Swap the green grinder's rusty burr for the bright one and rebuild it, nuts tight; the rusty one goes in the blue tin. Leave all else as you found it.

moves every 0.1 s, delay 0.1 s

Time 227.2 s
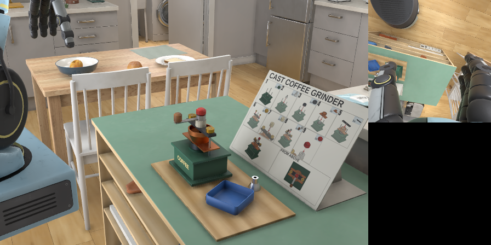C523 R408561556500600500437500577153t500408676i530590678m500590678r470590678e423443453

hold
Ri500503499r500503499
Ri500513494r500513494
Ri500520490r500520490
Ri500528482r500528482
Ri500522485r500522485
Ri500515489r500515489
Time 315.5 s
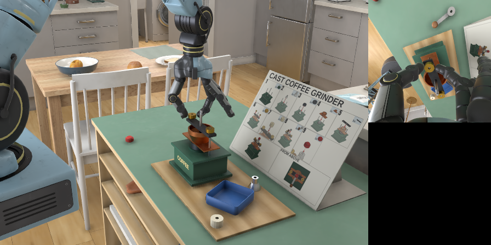C523 R508617548500600500599500488025t500475675i530618662m500523678r470618662e452468485

R500500500500532500500t500499500m500499500
R500500500500509500500t500502499i500499500m500495498r500499501
R501500499500480500500t500506498i500493506m500489496r500494505
R500500500500459500500t500509497i500492506m500486495r500491507
R500500500500448500500i500492506r500493506
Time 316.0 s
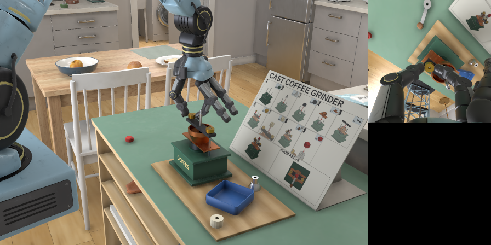C523 R508617548500600500595500469021t500476675i530620660m500520677r470621660e452469485

R500500500500446500500t500509497i500492506m500487495r500492506
R500500500500446500500i500492505r500492506
R500500500500446501500i500492505r500492506
R500499500500446501500i500492505r500492505
R500500500500446500500i500492505r500493504
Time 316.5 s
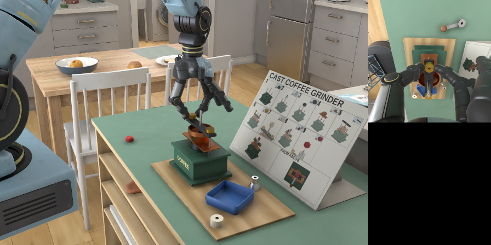C523 R508617548500600500581500559019t500477675i530608669m500520677r470611668e463468478

R500500500500447500500i500492504r500497502
R500500500500447500500i500492504r500495503
R500500499500450501500i500492504r500495503
R500500499500468501500m500487496r500497501
R500500500500487500500r500499500
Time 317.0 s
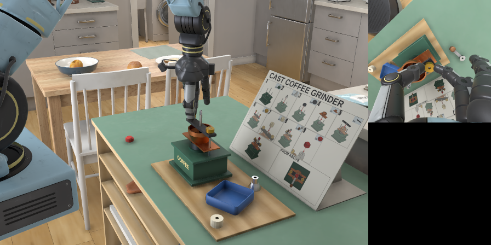C523 R508617548500600500503500600019t500477675i530597675m500519677r470602674e472468472

Rr500499500
Rr500496502
hold
R500499499r500496502
R500497499
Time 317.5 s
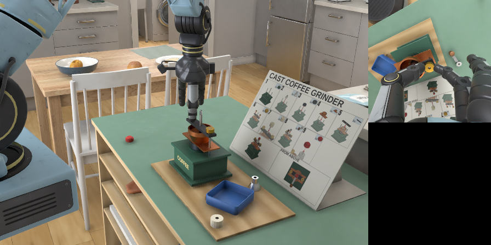C523 R508617548500600500498500600019t500477675i530594676m500519677r470598675e472468472

R500495500
R500494500r500498501
hold
R500498500
hold
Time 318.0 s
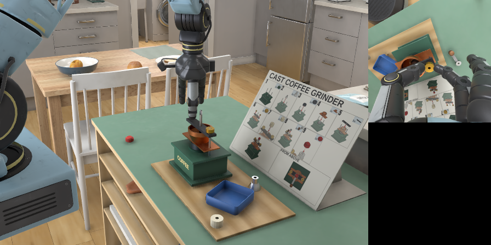C523 R508615548500600500498500600019t500477675i530594676m500519678r470596676e472468471

hold
hold
R500489500
R498480501500502500500
R491481505500507500500
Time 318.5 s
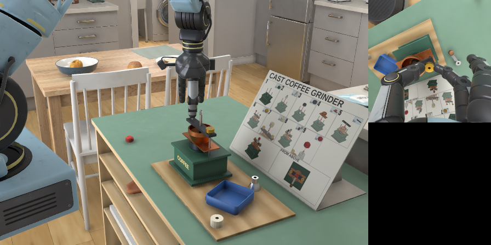C523 R508611548500600500499500600019t500477675i530594676m500519678r470595676e470466470

R482493510500512500500
R475508515500516500500
R473517516500518500500
R472522516499519500500
R472523517500519500500
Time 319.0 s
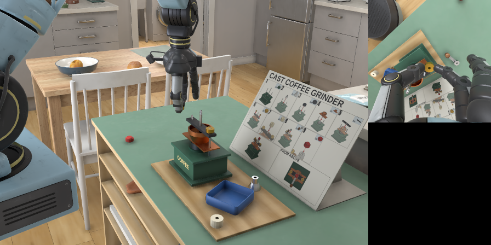C523 R496615555500600500527500596019t500477675i530594676m500519678r470595676e463467477

R471522517500519500500
R472521515500519500500
R472521516500519500500
R472522517501519500500
R472522516501519500500
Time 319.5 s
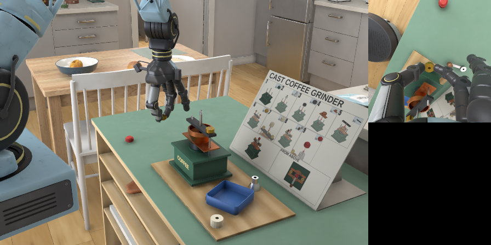C523 R482626563500600499557501582019t500477675i530594676m500519678r470595676e454473489

R472521516501519499500
R472521516500518500500
R471522517500518500500
R472524516500519500500
R473525516501518499500
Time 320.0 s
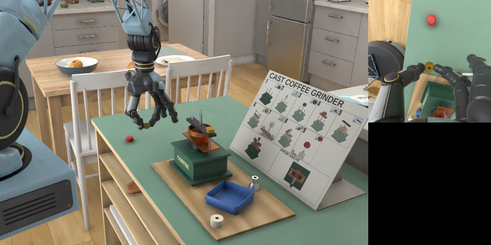C523 R468637572500600499581501558019t500477675i530594676m500519678r470595676e443481501

R477531513501515499500
R484536509501511500500
R492533505
R498523501
R500511499
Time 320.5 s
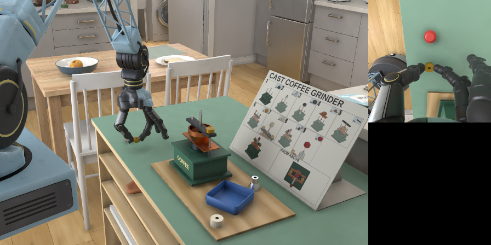C523 R461653576500600500590500544019t500477675i530594676m500519678r470595676e439492510

R500503499500500500500
hold
hold
R500505499
R500509499t500506498m500490496
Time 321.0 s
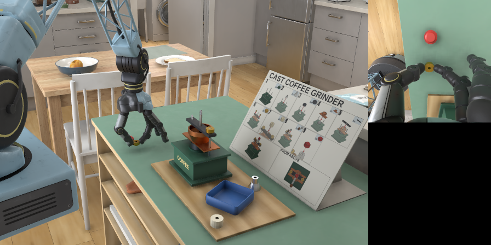C523 R461654576500600500590500544019t500477675i530594676m500519678r470595676e439493510

R500511499t500502499m500497499
R500508500t500499500m500501500
hold
Rt500499500
R500500500t500499500m500501500
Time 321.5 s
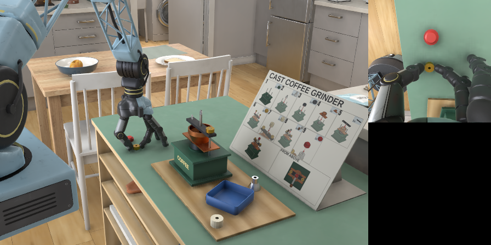C523 R461657576500600500590500544022t500476675i530594676m500521678r470595676e439495512

Rt500497500m500503500
Rt500492500i500510495m500509500r500510495
Rt500486500i500519489m500513500r500517490
Rt500483500i500520489m500512500r500517490
Rt500490500i500519487m500510500r500515490
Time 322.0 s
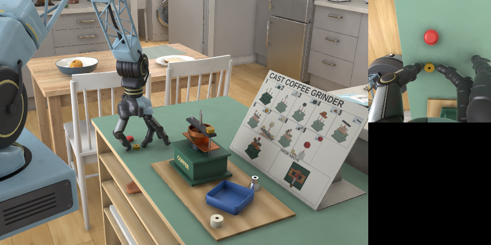C523 R461658576500600500590500544044t500464675i530610668m500532678r470609669e439495512

Rt500497500i500513491m500507500r500514489
R500494500t500502500i500508493m500505500r500511491
R500484500i500505496
R500469500m500499500r500504497
R500457500i500502498m500497500
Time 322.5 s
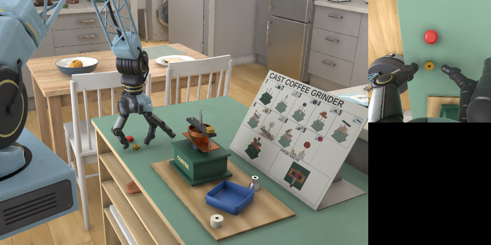C523 R461652576500600500590500544054t500462675i530624657m500538678r470624658e438491509

R500448500
R500444500
R501442500500501500500i500504497
R501442499
R506444495499503500500i500504497
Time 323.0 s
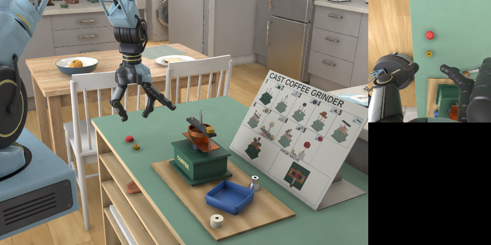C523 R461624576500600501590499543050t500462675i530624658m500536678r470625657e435474497

R513447488499507500500i500501499
R522457480499512500500t500503500m500497500
R530470473499516500500t500504500m500496500
R535482470499518500500
R537490468500519501500t500504500m500496500
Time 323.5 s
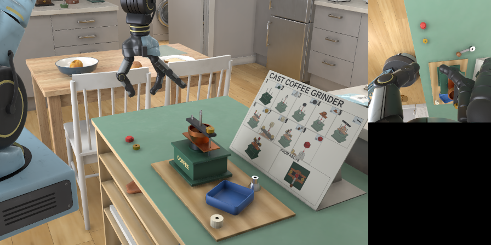C523 R472605565500600500597499523044t500465675i530623659m500532678r470625657e435463484

R537493468500520500500t500504500m500496500
R537494467500520500500t500501500m500500501
R536495468499519500500t500502500i500501499m500496500r500499501
R537495468499519500500t500500501i500502498m500499500r500500499
R537494468499520500500t500501500m500498499
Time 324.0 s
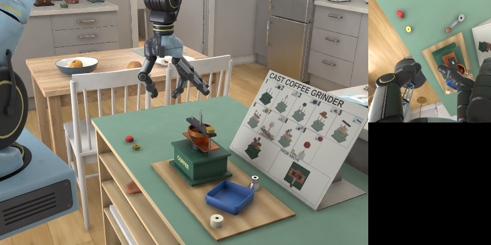C523 R490602549500600500599500489038t500468675i530622660m500529678r470624658e440458477

R536494468500520500500t500505499i500501499m500493498r500499501
R536494468500519500500t500501500i500503497m500501500r500503497
R537494467500519499500t500503499i500502498m500496499r500503497
R537496467499519499500t500500501i500505496m500503502r500504496
R536498468499519500500m500502501r500505496
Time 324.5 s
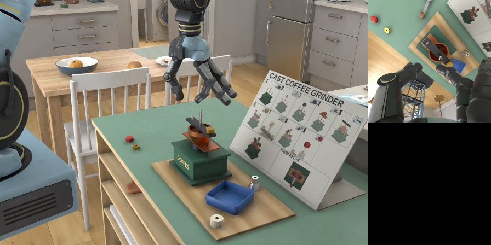C523 R509599533500600500590500456032t500470675i530621661m500526677r470620661e444456471

R532508472500517500500r500503497
R527522477500514500500i500501498r500504496
R516530485500509500500r500501499
R508528492
R502518497500501499500
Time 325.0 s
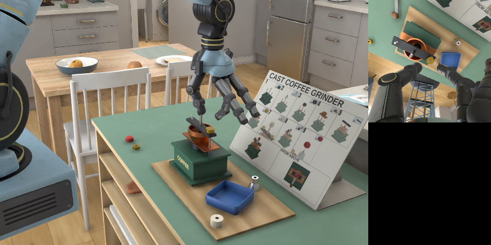C523 R520609523499600500578501438035t500470676i530624657m500528678r470625657e452460474

R500508499i500500501
hold
Ri500500501
hold
R500501500
R500507500
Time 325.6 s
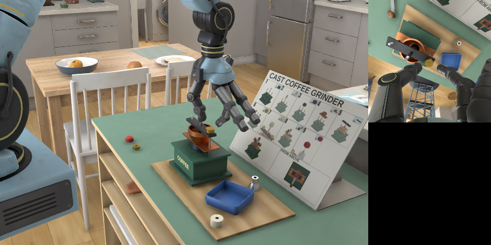C523 R520611522500600500578500438035t500470676i530624657m500528678r470624657e452461475

R500513500t500502500m500498500
R500516501t500506500i500501499m500495500
R499514500
R499509500t500506500m500495500
Rt500505500m500495500
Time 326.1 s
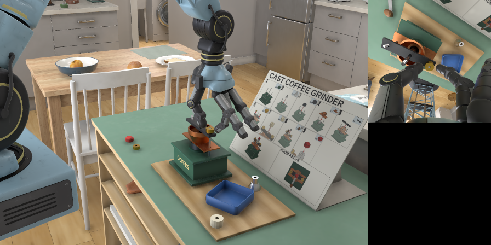C523 R520617523500600500578500438026t500475676i530623658m500524678r470624657e455464478

Rt500502499m500498499
R501500499500498500500t500505499i500499500m500493498r500497503
R501500499500489500500t500508497i500496504m500488496r500493506
R500500500500478500500t500510496i500492506m500486495r500493506
R500500500500472500500i500492506r500492506
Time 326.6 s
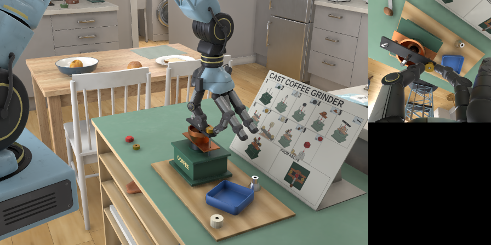C523 R520617523500600500584500446019t500478676i530619662m500520677r470621661e456464477

R500499500500469500500t500510497i500492506r500492506
R500499500500461500500i500492505r500492506
R500500500500452500500i500492505r500492505
R500500500500447500500i500493504r500492505
R500500500500446501500i500492505r500493504
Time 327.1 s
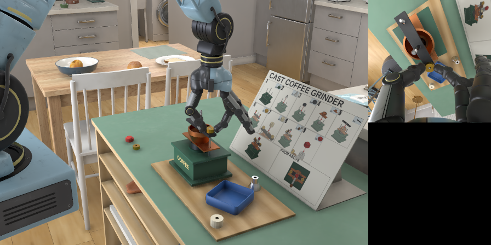C523 R520617523500600500599499512018t500478676i530607670m500520677r470609669e463462470

R500499500500446501500i500493504r500492505
R501500500500447500500
R500500500500447500500
R500500500500447500500i500498501r500498501
R501500500500453501500t500506498m500492497
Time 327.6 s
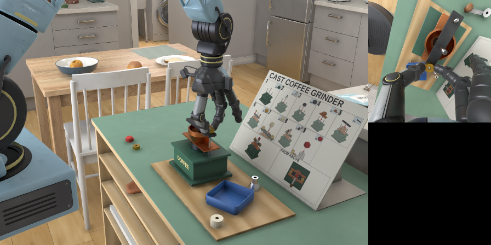C523 R520617523500600500548500588018t500478676i530600675m500520677r470600675e473462462

R500500500500471500500t500501500i500501500m500498500r500501499
R500500500500496500500t500499500m500501500
R500500500500524500500
R500500500500544500500t500499500m500501500r500501500
R500500500500553500500t500499500i500499500
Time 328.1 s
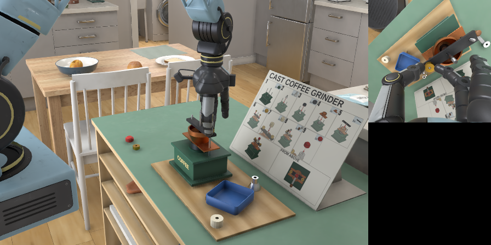C523 R520617522500600500536500593022t500477676i530601674m500522678r470601674e472462462

R500500500500554500500t500498500m500502500
R500500500500554500500t500498499
R500500500500554500500m500501499
R500499500500554499500t500498500i500510494r500508495
R500499500500554499500i500516490m500501500r500512492
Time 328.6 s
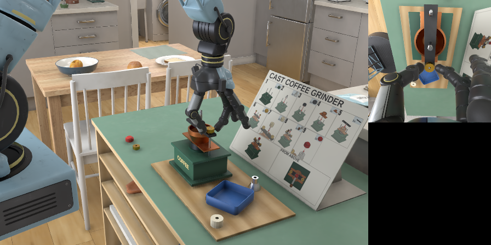C523 R520617523500600500597500524026t500474675i530600674m500523677r470601674e463463471

R500500500500553500500t500502500i500524483m500498501r500523483
R500500500500553500500t500504500r500518486
R500500500500547500500t500505500m500496501
R499500500500528499500t500501500m500498500
R500500499500503499500t500503499i500498502m500494498r500498502
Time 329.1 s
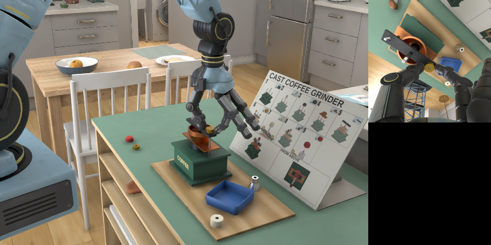C523 R520617523500600500580501440023t500476676i530624658m500522679r470624658e455464478

R501500499499475500500t500506497i500493506m500488495r500493506
R500500500499456500500t500508497m500486494
R500500500500447500500t500510497i500492506m500486495r500492506
R500500500500446501500i500492506r500492506
R500500499500446501500i500492506r500492506
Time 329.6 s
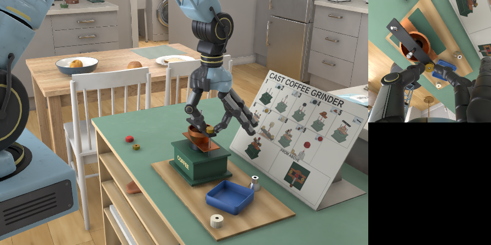C523 R520617523501600500600499493018t500478675i530616664m500519677r470616664e462463472

R500500500500447501500i500492505r500492505
R500500500500447500500i500492505r500492505
R500500500500447500500i500493504r500492505
R500500500500446500500i500492504r500492505
R500500500500446501500
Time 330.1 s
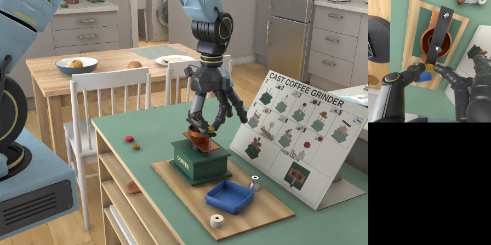C523 R520617523501600500564500577018t500478675i530605671m500519677r470605672e471462464

R500500500500453501500i500494503
R500500500500472501500i500494503
hold
hold
Rt500507497m500489496
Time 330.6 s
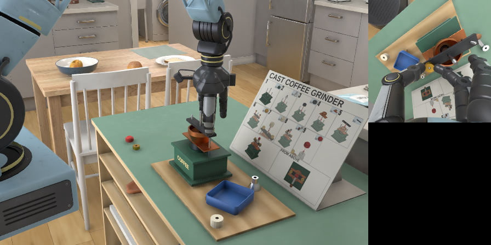C523 R520617523500600500515500599018t500478675i530596676m500519677r470600675e476463460

R500500500500504500500t500503499i500500499m500495499
R500500500500521500500t500499500i500501499m500500501
R500500500500540500500m500501500
R500500500500552499500t500499500
R500500500500554499500t500499500i500501500m500501499
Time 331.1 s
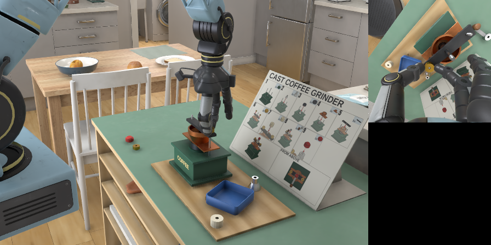C523 R520617523500600500550500587022t500476675i530596675m500521678r470600675e471462464

R500500500500554499500t500499500m500501499
R500500500500554500500t500499500
R500500500500553500500
R500499500500553499500t500499500i500511494r500510494
R500500500500553499500t500502500i500528482m500500501r500525482
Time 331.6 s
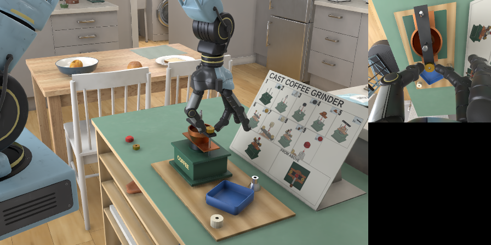C523 R520617523500600500600500510025t500475676i530597675m500523677r470600675e462463472

R500500500500554499500t500504500m500497501
R500500499500550500500
R500500500500532500500t500501500m500499500
R500500500500509500500t500503499i500499500m500495498r500499501
R501500500500481500500t500507497i500494505m500489495r500493506
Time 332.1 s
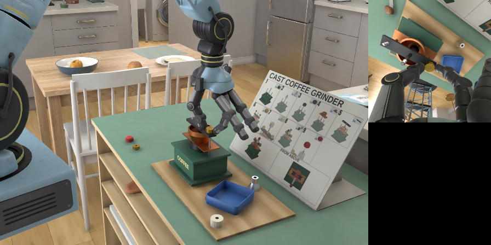C523 R520617523500600500579500438023t500476676i530624658m500522678r470624657e455464478

R500500500500459500500t500509497i500493506m500486495
R500500499500448500500i500492506r500492506
R500500499500446500500t500509497i500492506r500492506
R500500500500446500500i500492506r500492506
R500500500500446500500i500492505m500488496r500492505
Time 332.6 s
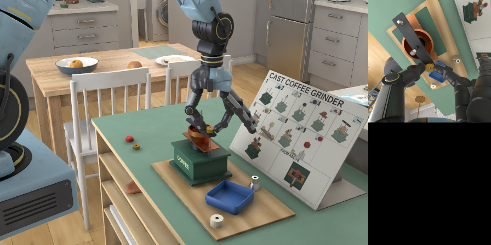C523 R520617523500600500600500508018t500478675i530614666m500520677r470614666e463462471

R500500500500446501500i500492505r500492505
R500500500500446501500i500492505r500492505
R500500500500447501500i500492505r500492505e516500485
R500500500500447500500i500492504r500492504
R500500500500450500500t500506498i500496502m500491497r500497502
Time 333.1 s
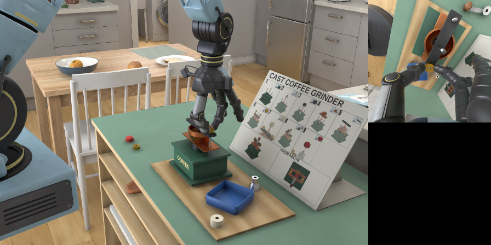C523 R520617523500600500551500586018t500478675i530602673m500520677r470602673e472462463

R501500500500467501500t500502499i500502499m500497499r500502499
R501500500500491501500t500499500i500506497m500501500r500505497
R500500500500520500500
R499500500500541500500t500499500m500501500
R500500500500552500500t500499500m500501500
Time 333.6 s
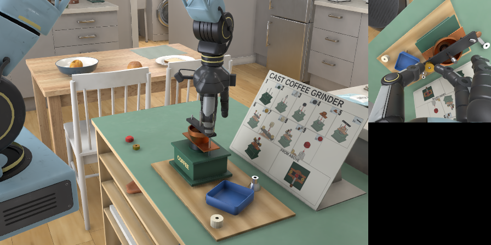C523 R520617523500600500533500594022t500477675i530604672m500521677r470603672e472462462

R501500500500554499500t500499500m500501500r500501500
R500500500500554499500
R499499500500554499500m500500499
R500499500500554500500
R500500500500553500500m500499500
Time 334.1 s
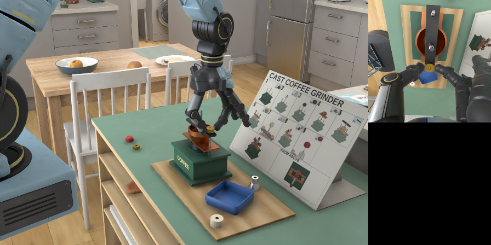C523 R520617523500600500596500528024t500475676i530604672m500522677r470605672e463463471

R500500500500553500500t500502500i500521485m500500501r500520485
R500500499500553499500t500504500m500498501
R500500499500550499500m500497501
R500500500500532499500t500501500i500506495m500499500r500506495
R501500500500509500500t500504498i500498502m500493497r500498502
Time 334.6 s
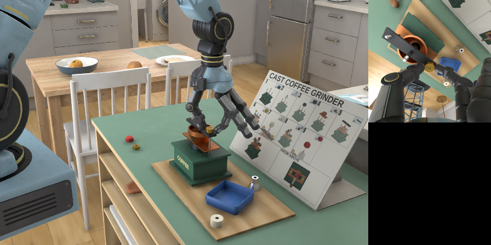C523 R520617523500600500581500441022t500477676i530624658m500522678r470623658e454464478

R501500500500481500500t500508497i500493506m500488495r500493506
R500500500500459500500i500491507m500487495r500492507
R500500500500448500500t500510497i500491507m500487496r500491507
R500499500500446500500t500509497i500492506r500492506
R500499500500446500500i500492505r500492505
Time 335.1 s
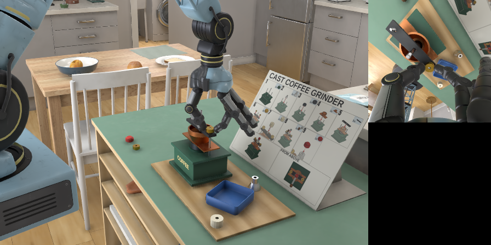C523 R520617523500600500599500489019t500478675i530615665m500520677r470615665e461463472

R500500500500446500500i500492505r500493505
R500500500500446501500i500492505r500493505
R500500500500447501500i500492505r500493504
R500500500500447501500i500492504r500498501
R500500500500447500500
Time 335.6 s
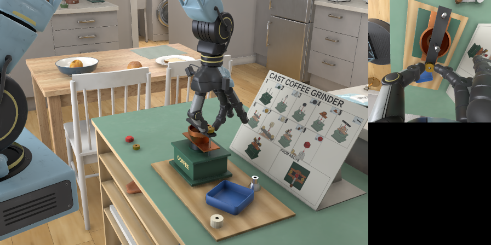C523 R520617523500600500567500575019t500478675i530603673m500520677r470604673e470462464

R500500500500450500500i500496502r500498501
R500500500500467500500i500496502
hold
hold
Ri500498500r500498501
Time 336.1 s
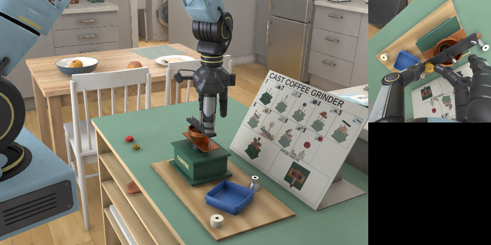C523 R520617523500600500515500599019t500478675i530596676m500520677r470602673e475463460

hold
Rt500504499m500494498r500499500
Rt500499500i500502500m500499500r500501500
R500500500500511500500m500501500
R500500500500531500500t500499500i500501500
R500500500500547500500t500499500m500501500
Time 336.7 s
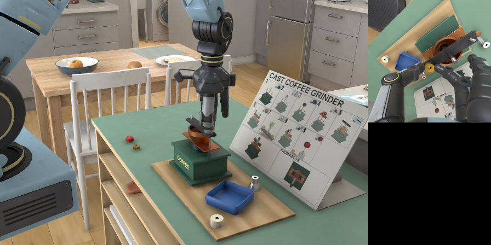C523 R520617523500600500533500594022t500476676i530596676m500521678r470602674e473462461

R500499500500553500500m500501500
R500499500500554500500t500498500m500502500
R500500500500554500500
R500500500500554499500i500502499r500501499
R500500500500553499500i500515492r500512492
